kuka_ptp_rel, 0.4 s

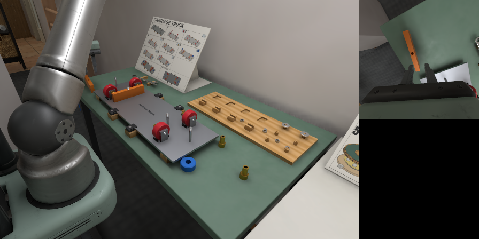R joints -35 45 44 83 -33 66 13, 308 525 66, 0 0 -100, 95 -31 0, 29. Torso joints 476. Base. Camera 27 -465 423, 53 65 -55, 78 -62 1

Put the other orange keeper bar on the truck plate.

PTP_REL {A1 -3.32, A2 4.40, A3 0.05, A4 -4.00, A5 -2.93, A6 -0.03, A7 -6.21}
